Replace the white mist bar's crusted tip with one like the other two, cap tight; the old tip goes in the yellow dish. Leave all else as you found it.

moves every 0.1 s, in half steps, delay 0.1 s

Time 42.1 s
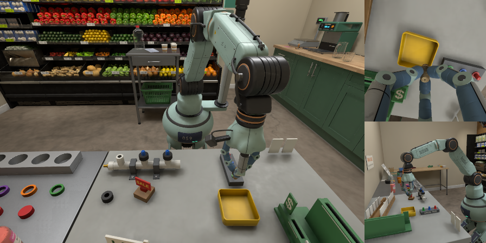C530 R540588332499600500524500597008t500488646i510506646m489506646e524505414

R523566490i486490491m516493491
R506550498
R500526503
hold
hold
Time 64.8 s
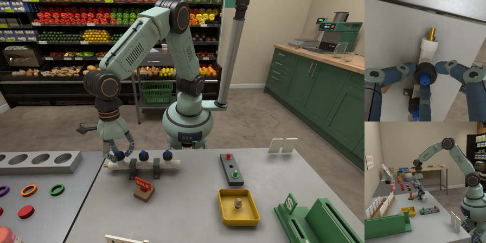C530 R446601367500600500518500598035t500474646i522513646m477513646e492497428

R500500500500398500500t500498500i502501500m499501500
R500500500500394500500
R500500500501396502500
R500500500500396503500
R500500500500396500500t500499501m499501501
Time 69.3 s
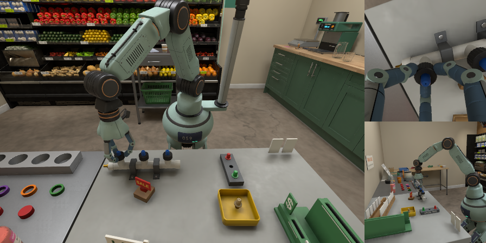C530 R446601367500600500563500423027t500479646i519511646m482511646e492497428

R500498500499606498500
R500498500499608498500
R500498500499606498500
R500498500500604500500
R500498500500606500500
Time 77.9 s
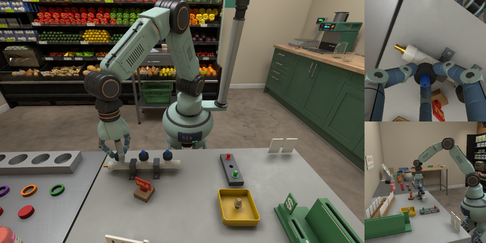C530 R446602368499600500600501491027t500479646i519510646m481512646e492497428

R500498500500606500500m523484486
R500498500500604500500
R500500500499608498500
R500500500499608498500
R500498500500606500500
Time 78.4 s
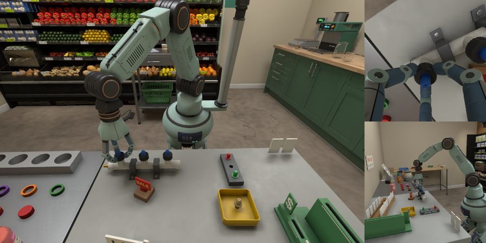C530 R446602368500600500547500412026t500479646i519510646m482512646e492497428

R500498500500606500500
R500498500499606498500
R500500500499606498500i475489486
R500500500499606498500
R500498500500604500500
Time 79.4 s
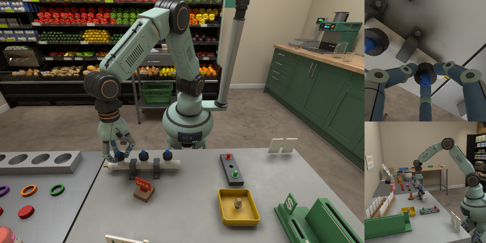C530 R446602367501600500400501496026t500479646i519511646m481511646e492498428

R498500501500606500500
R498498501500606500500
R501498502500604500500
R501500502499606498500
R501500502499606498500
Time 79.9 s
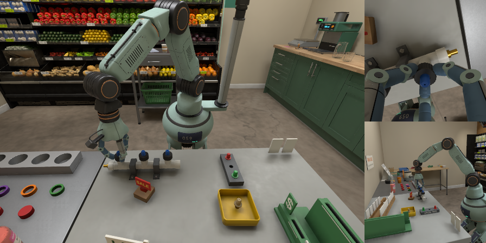C530 R446602367500600500444500583026t500479646i518511646m481510646e492498428

R501498502500608500500
R501498502500608500500
R501500502500598500500
R501500502500562500500
hold
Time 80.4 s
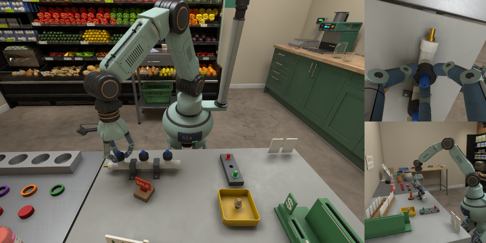C530 R446602367500600499538500592026t500479646i518511646m481510646e492497428

Ri477488486m524485485
R502498499500500500500
hold
Rt500515493i482491490m518488490
R501498502500496500500t500505498i493497497m506496497
R501500502500494500500t500499500i501500500m499500500
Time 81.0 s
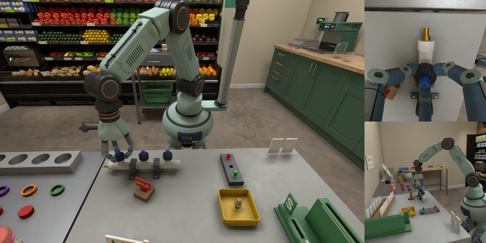C530 R446602367500600499546500589027t500479646i518511646m481511646e492497428

R500500500500492500500t500497500i503502500m497502500
R502500499500486500500t500495500i504502500m496502500
R502500499500474500500t500494500i505503500m496503500
R500500500500458500500t500496500i504502500
R498500501500432500500m499502500
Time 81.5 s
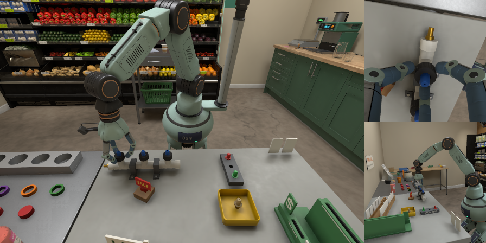C530 R446602367500600499530500595039t500472647i523514646m476513647e492497428

R500500500501410502500i501500500
R500500500501400502500
R500500500500398500500
R500500500500398500500
R500500500500398500500
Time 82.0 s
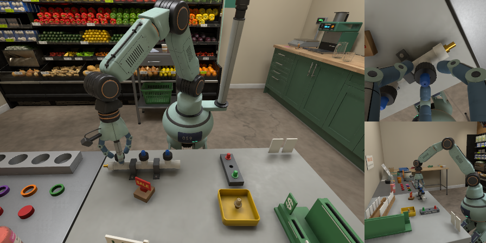C530 R446602367500600500447500585041t500471647i524514646m475515647e492498428

R500500500500398500500
R500500500500400500500
R500500500500400500500
R500500500500398500500
R500500500500398500500
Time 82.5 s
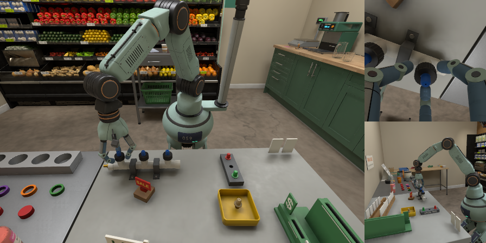C530 R446602367501600500400501503041t500471647i524514646m475515647e492498428

R500500500498400501500
R500500500498398501500
R500500500501398502500
R500500500501400502500
R500500500500406500500
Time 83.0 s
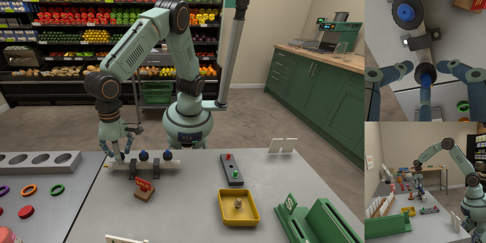C530 R446602368500600500441500420041t500471647i524514646m475515647e492498428

R500500500500440500500
hold
hold
hold
R500500500500504500500t500505500i496498500m504497500
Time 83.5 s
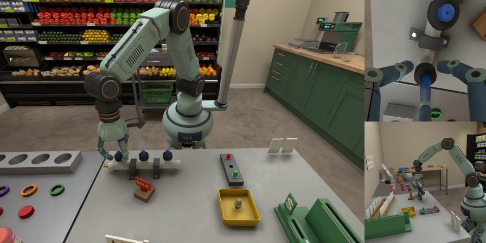C530 R446602367500600500473500404041t500471647i524514646m475515647e492498428

R500500500500506500500
R500500500500508500500t500505500i496498500m504497500
R500500500500512500500t500505500i496497500m505497500
R500500500500526500500t500505500i496497500
R500500500500544500500t500501499i499499499m501499499
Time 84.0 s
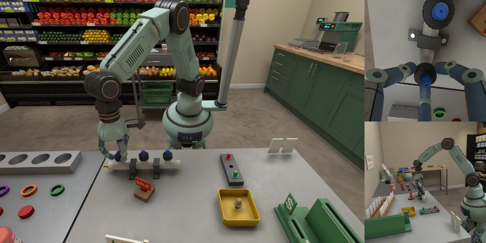C530 R446602367500600500464500407031t500477647i521512647m480512647e492498428

R500500500500568500500t500513494i483491492m516490491
R500500500500588500500t500526486i469484479m531481478
R500500500499598498500t500533479i461479468m539477467
R500498500499602498500m537477468
R499498498500602500500
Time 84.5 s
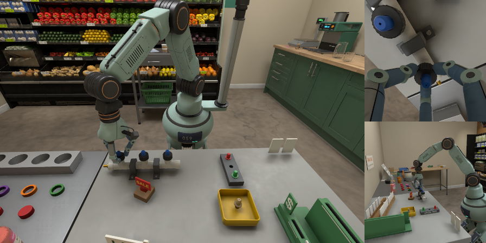C530 R446602368500600500410500457026t500480646i519510646m482511646e492498428

R499498498500600500500i461480469
R497498500500602500500m536477469
R498498501500598500500
R498498501500582500500
R498498501499568498500
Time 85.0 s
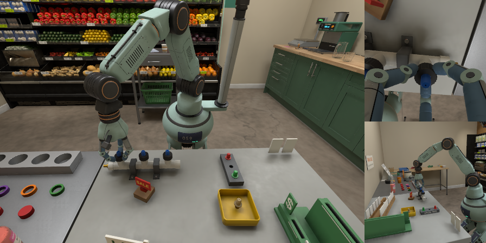C530 R446603367500600500412500547025t500480646i519510646m482511646e492498427

R498498501499560498500
R498498501500558500500
R498498501500558500500
R498498501500558500500
R498498501500558500500i461481469m536476469
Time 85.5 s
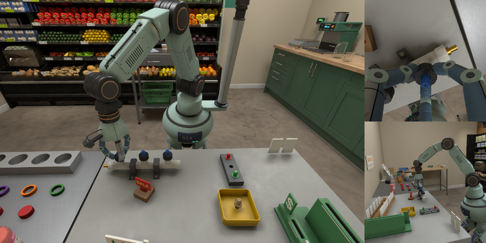C530 R446603367501600500451500587025t500480646i519510646m482511646e492498427

R498498501500558500500
R498498501500558500500
R500498503500560500500
R500498503500558500500
R498498501500556500500
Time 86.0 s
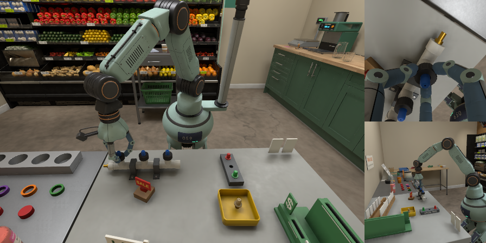C530 R446603367500600500505500600025t500480646i519509646m483512646e492498428

R500500500500480500500i460483468
Ri459485468m533473469
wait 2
Ri462481470m537476469
R501498502t500518491i476488486m523485486
Rt500502499i497499499m503498499
R501496502t500498500i501501500m499501500
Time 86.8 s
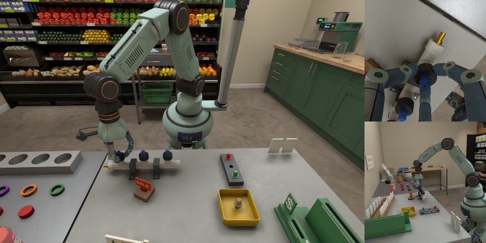C530 R446603367500600500501500600026t500480646i518511645m481510646e492498427

Rt500497500i503502500m497502500
R500488500t500492500i507505500m492504500
R500470500t500484500i514509500m486508500
R501452502i512507500m489506500
R502432503t500492500i507504500
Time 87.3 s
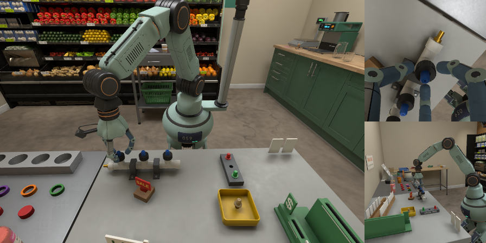C530 R446599367500600500502500600044t500470646i526515646m474515646e493497429

R505420509
R513418520
R518430526
R517448525
R514468517
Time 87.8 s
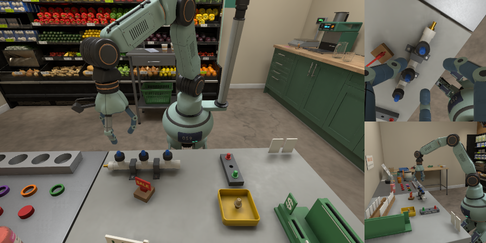C530 R448579371500600499502501600060t500462646i533520646m467519646e499491437

R506488508
hold
hold
hold
hold
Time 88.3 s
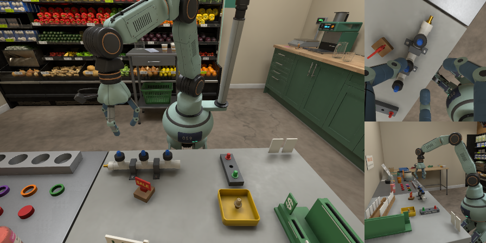C530 R450575374500600500502500600060t500462646i533520646m467519646e501489440

hold
hold
hold
hold
hold
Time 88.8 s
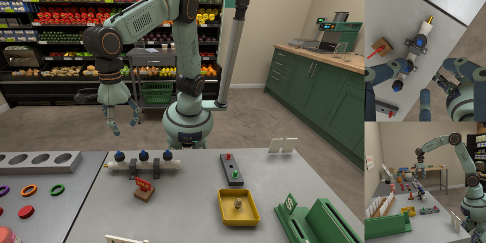C530 R450575374500600500502500600060t500462646i533520646m467519646e501489440

hold
hold
hold
hold
hold
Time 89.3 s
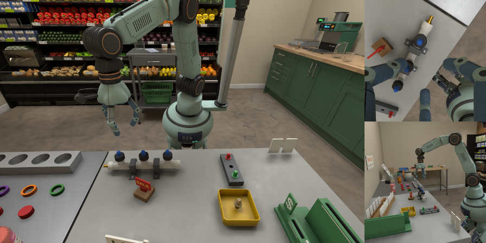C530 R450575374500600500502500600060t500462646i533520646m467519646e501489440

done
